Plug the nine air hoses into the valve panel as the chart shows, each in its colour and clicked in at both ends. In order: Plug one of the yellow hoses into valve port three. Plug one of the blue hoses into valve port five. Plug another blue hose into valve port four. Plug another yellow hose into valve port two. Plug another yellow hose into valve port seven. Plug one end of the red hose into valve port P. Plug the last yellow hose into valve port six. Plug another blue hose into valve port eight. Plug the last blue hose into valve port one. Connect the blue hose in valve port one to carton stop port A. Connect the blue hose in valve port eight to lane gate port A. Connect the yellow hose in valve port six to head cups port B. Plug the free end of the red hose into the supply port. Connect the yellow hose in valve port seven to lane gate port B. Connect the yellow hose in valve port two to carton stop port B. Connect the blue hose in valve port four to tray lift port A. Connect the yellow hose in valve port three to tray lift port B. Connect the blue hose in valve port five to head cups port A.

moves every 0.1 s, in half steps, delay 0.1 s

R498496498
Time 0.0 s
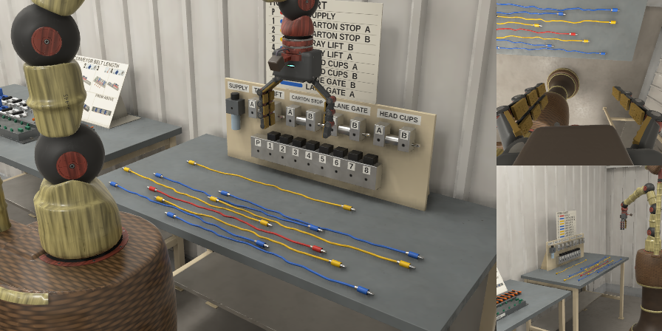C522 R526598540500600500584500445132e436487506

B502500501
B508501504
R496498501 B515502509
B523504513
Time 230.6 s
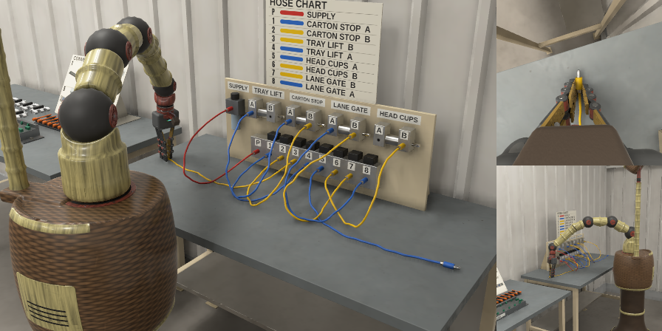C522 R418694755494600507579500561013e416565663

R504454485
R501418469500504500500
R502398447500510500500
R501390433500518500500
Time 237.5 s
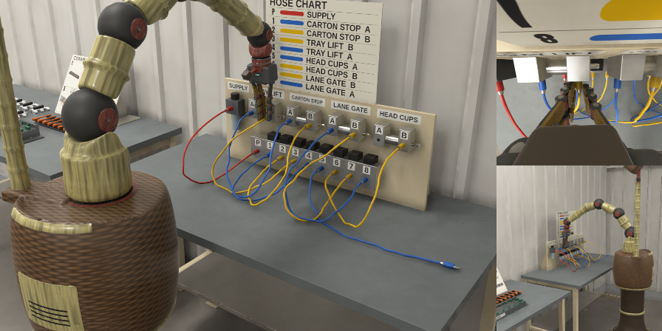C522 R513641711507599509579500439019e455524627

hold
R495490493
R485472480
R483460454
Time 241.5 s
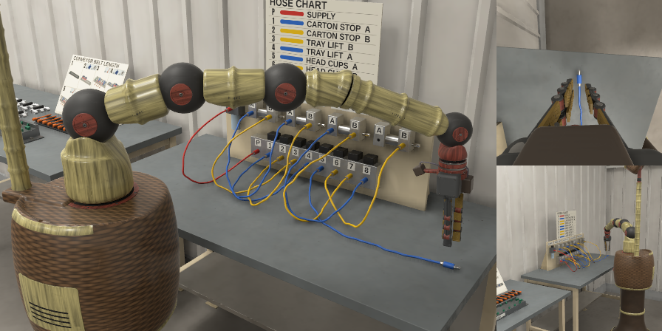C522 R626677560506600496446500416025e518578561

R503508491
hold
hold
hold
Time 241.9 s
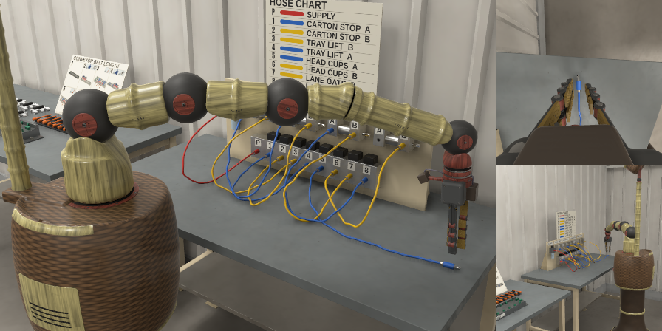C522 R627680558507600496446500416025e519587559

hold
hold
R490496500
R488494500
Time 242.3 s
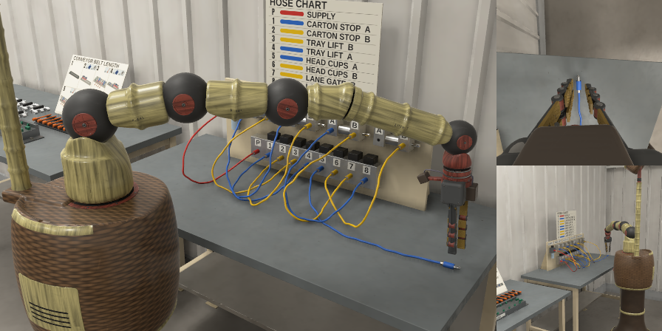C522 R627680558507600496446500416025e519587559

hold
hold
hold
hold
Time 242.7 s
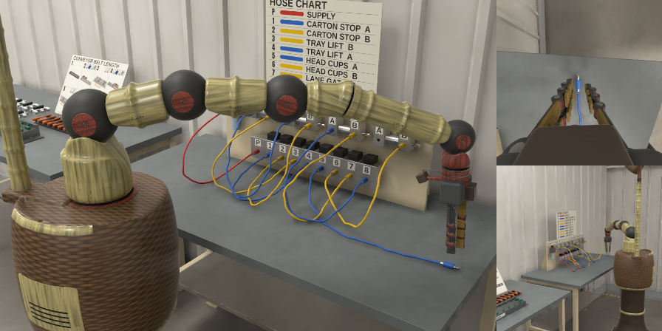C522 R627680559507600495446500416025e519585559

R486504504
R481516509
R476532514
R476542514500502498500
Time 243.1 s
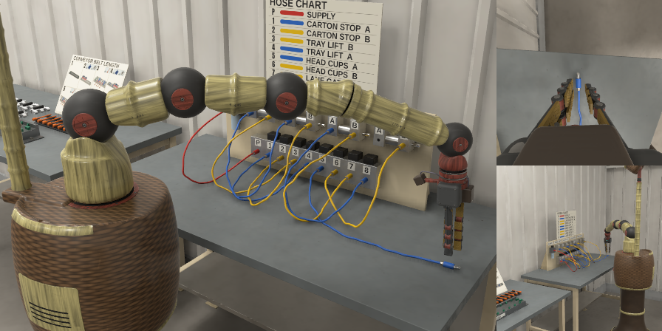C522 R625682560507600495446500416025e519583560

R482546511
R488540504
R494532499500500500500
R494522499
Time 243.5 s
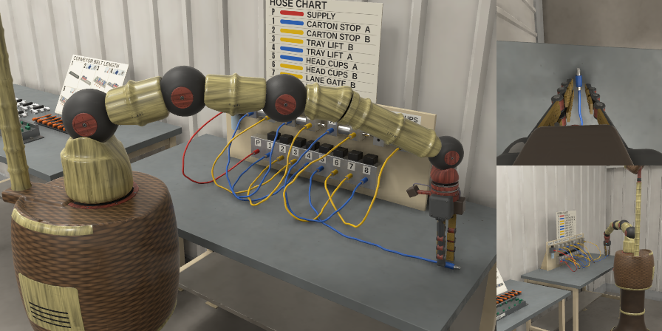C522 R623692562508600495445500416025e518585561

R496508499
R494502499500500500475
hold
hold
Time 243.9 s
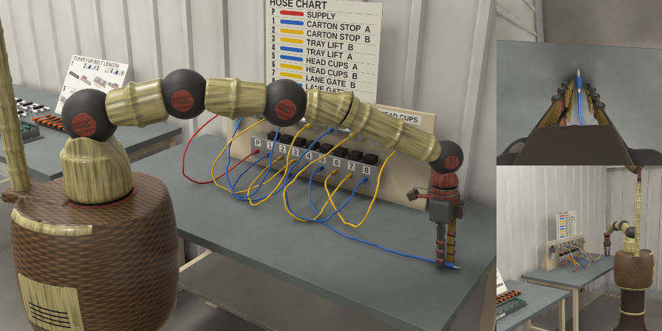C522 R623693562508600495445500416025e519588561

hold
hold
hold
hold
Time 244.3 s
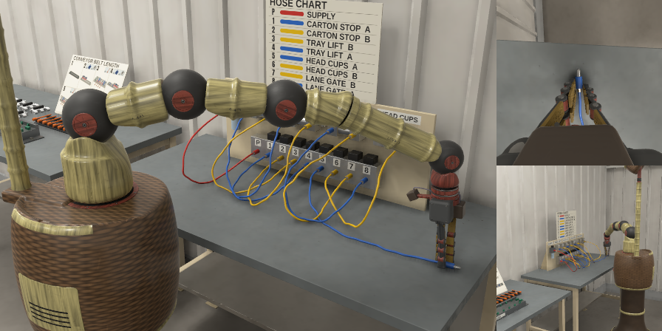C522 R623694562508600496445501416014e519588561

hold
R491498497
R489480498
R484456501500498500500
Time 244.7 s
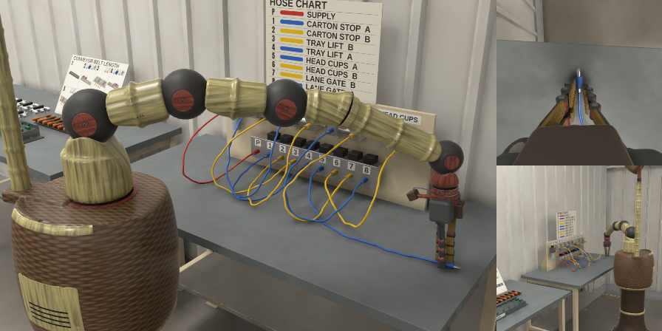C522 R623694562508600495445500416013e519588561

R477418506500490498500
R463394510500482500500
R453382511500474502500
R449386512500468502500
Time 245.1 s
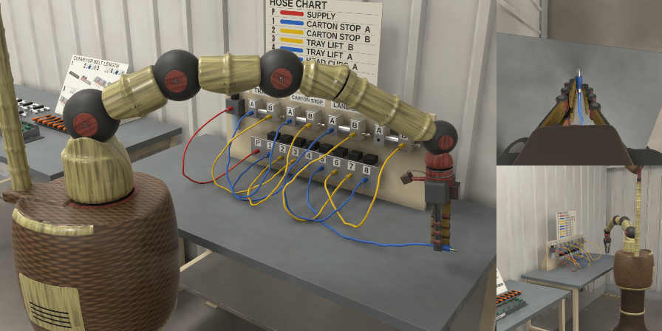C522 R618678563509599496452501412013e515570562

R451388512500464502500
R450392514498462502500
R436406518499462504500
R417426523501462504500
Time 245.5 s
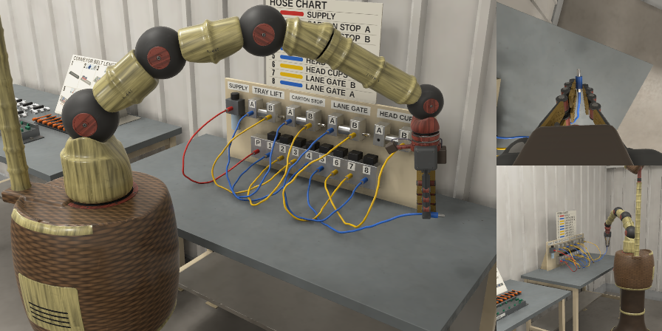C522 R608657566510599498476500403013e506547562

R399450528500464502500
R390464532500464502500
R386474536500462502500
R389476540501462504500
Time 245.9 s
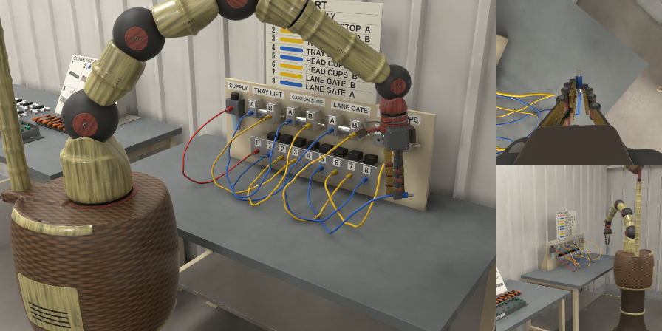C522 R589648572511599500501500400013e493528564

R392478546501462504500
R397480553500464502500
R408478569500464502500
R426476583500464502500
